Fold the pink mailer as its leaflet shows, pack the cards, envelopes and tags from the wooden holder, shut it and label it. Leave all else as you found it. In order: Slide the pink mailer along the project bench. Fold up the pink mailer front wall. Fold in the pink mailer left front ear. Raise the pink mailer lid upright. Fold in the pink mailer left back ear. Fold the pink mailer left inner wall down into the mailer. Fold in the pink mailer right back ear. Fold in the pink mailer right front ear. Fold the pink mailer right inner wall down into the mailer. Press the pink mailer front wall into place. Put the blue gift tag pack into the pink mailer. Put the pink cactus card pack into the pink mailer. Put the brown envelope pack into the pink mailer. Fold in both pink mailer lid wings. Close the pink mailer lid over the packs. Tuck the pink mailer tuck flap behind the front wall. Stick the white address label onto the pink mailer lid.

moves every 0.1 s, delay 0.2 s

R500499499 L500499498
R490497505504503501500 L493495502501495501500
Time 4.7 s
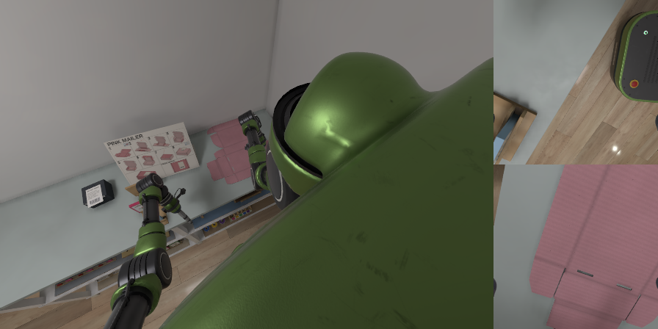C560 R517719394500600500423500564126t500425646i512574647m488574647e518647321 L418723311500600500577500436126t500575645i512426647m488426647e435639246 E449560

R473494516510508502500 L483489508502488503500
R457490525514512504500 L473483514503482505500
R449488528516514505500 L468480515503479506500
R447487526515516506500 L466479515502478505500
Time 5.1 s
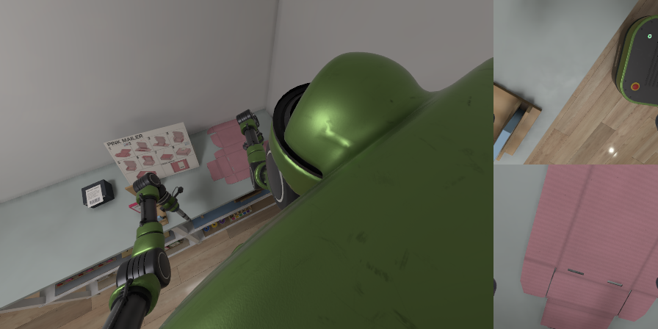C560 R511719398499600506426495567126t500425646i512574647m488574647e517647322 L414721313498600501582502443126t500575645i512426647m488426647e433639246 E449560

R446485523514517507500 L467479513502478505500
R446483520513518508500 L468478512502478504500
R445483516512518508500 L469478510503478504500
R445482513511518508500 L469477509503477503500
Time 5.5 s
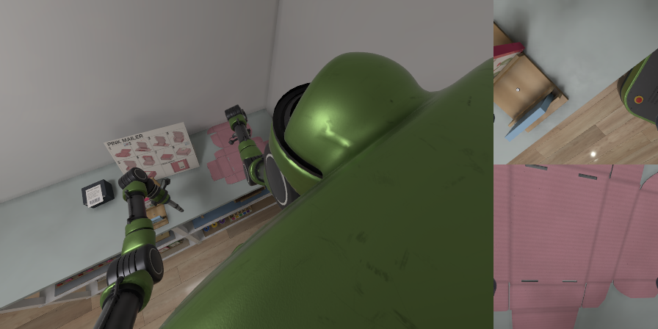C560 R493714408496597524441478578126t500425646i512574647m488574647e512644325 L403714319491600502594509466126t500575645i512426647m488426647e429636248 E449560

R444481509509519509500 L469476508503477502500
R444480506507520509500 L468476507502477502500
R444480502506520510500 L469476506502477501500
R444480498504520510500 L469475505502477501500
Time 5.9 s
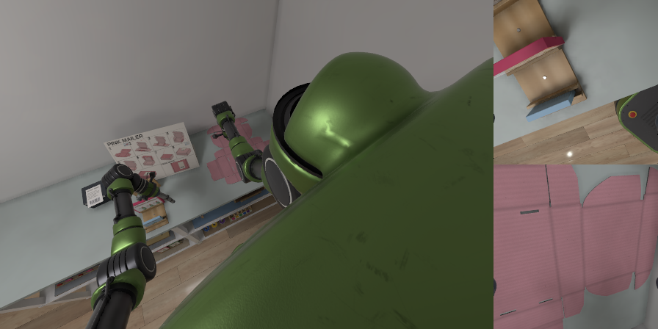C560 R474708413494592538462463585126t500425646i512574647m488574647e506642328 L392706323488599502599513493126t500575645i512426647m488426647e425634248 E449560

R444480494503520510500 L471474505503477500500
R445479489500521509500 L471474504503478499500
R445479485499521509500 L472473503503478499500
R446479481497521509500 L472473502503478498500
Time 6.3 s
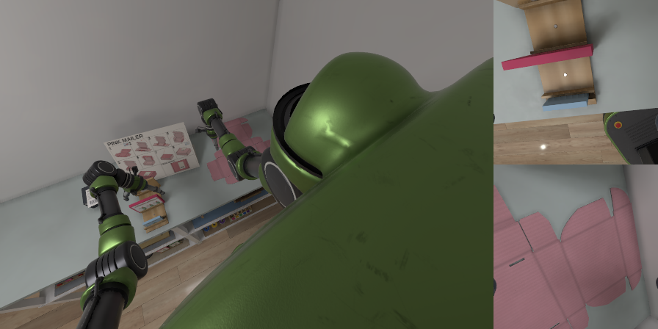C560 R455702414494590544488456589126t500425646i512574647m488574647e499639329 L382698325487599501597513521126t500575645i512426647m488426647e420632249 E449560

R446479478495520509500 L472473501503477498500
R447479474493520509500 L472472501503477497500
R448479470492520508500 L473472501504478496500
R449480466491520507500 L474472500504478496500
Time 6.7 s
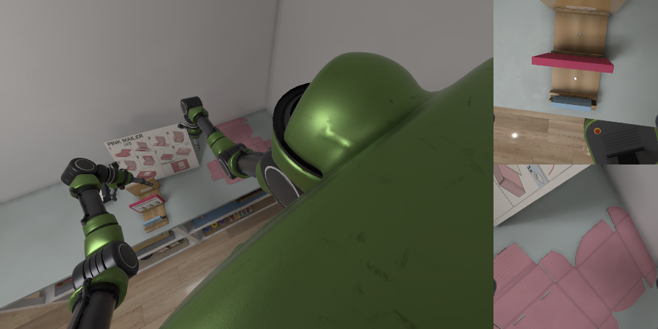C560 R436695408496591541515460590126t500425646i512574647m488574647e492636329 L372689327489599501588510546126t500575645i512426647m488426647e416629249 E449560

R451479463490519506500 L474471500504478495500
R452479460488518506500 L478474499503481496500
R454479458487517506500 L485480499503486496500
R456478457486516505500 L492488499502492498500
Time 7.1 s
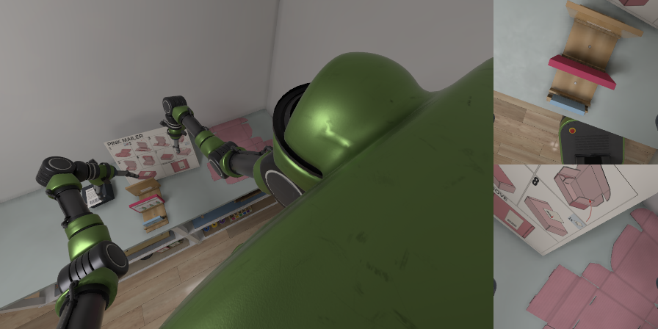C560 R418688397497595532540471587126t500425646i512574647m488574647e485632328 L363679328494600502573503568126t500575645i512426647m488426647e411626248 E449560

R459478455485515504500
R461477453485514502500
R463477452484513502500 L501499498
R471482461487510501500
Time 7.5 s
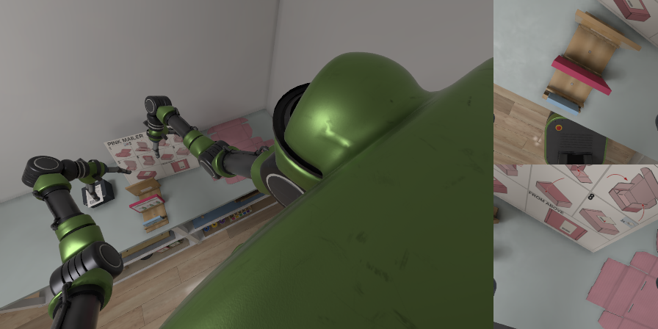C560 R402681382496599517557488581126t500425646i512574647m488574647e478629327 L360676328497600504566499575126t500575645i512426647m488426647e408625248 E449560

R484488477
hold
hold
hold
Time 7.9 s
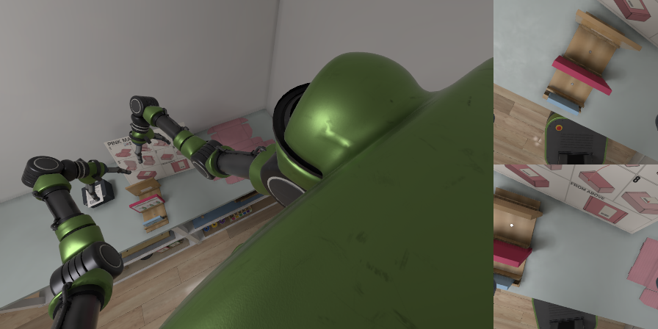C560 R393676370497600504566499575126t500425646i512574647m488574647e473626325 L360676328496600504566499575126t500575645i512426647m488426647e409625248 E449560

hold
L501499499
hold
R502499498 L501498498
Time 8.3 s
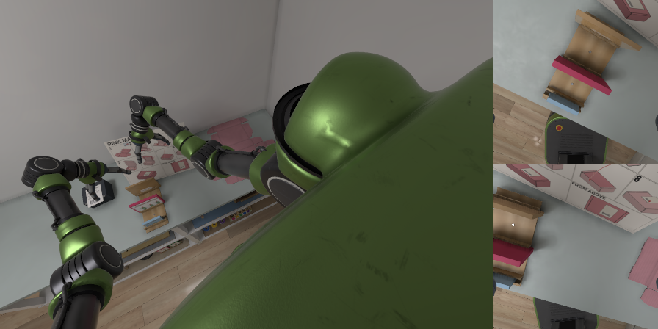C560 R393676370496600503566500575126t500425646i512574647m488574647e473626325 L360676328496600504566499575126t500575645i512426647m488426647e408625248 E449560

hold
hold
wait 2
B499497495
B495488484
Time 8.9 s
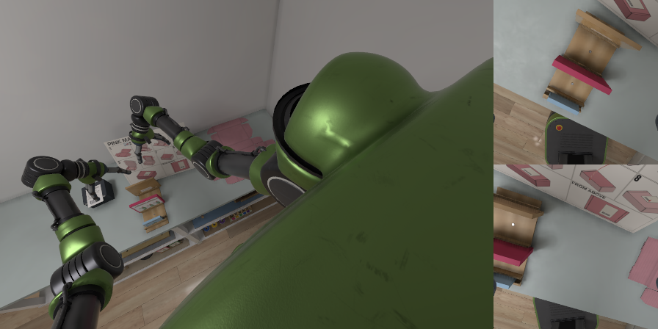C560 R393676370496600504566500575126t500425646i512574647m488574647e473627325 L360675328496600504566499575126t500575645i512426647m488426647e408625248 E449560

B490476468
B485465452
B481457440
L509497504 B478451431
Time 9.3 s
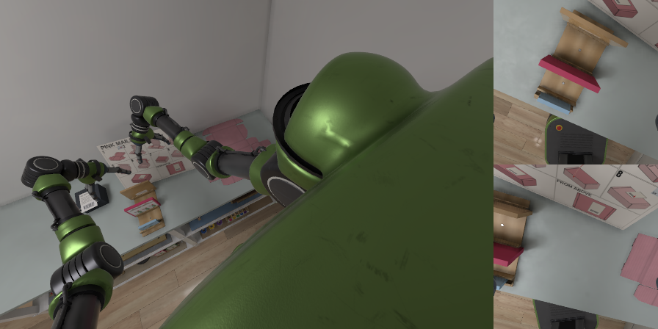C560 R394676371497600504566499575126t500425646i512574647m488574647e479627328 L361676328497600504566499575126t500575645i512426647m488426647e413625252 E449560

B476448427
B476449427
B478453433
B481459441
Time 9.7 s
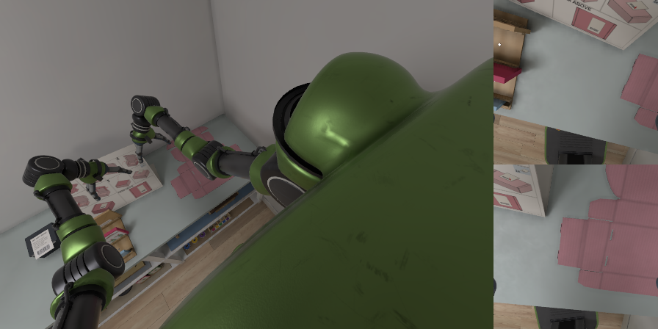C560 R394676370496600503566500575126t500425646i512574647m488574647e480627327 L361675328496600504566500575126t500575645i512426647m488426647e413625251 E449560

B486468453
B491478468
B496489484
hold
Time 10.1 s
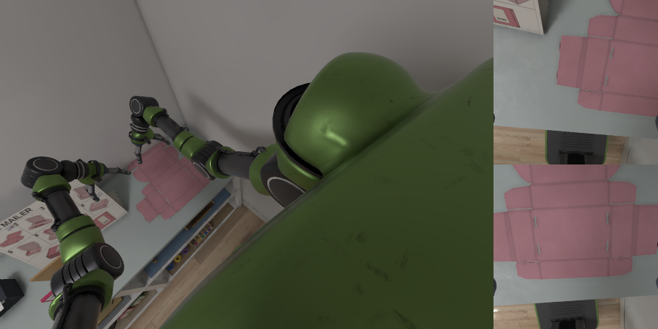C560 R392675369496600503566500575126t500425646i512574647m488574647e471627324 L359675327496600504566500575126t500575645i512426647m488426647e406625246 E449560

hold
hold
hold
hold
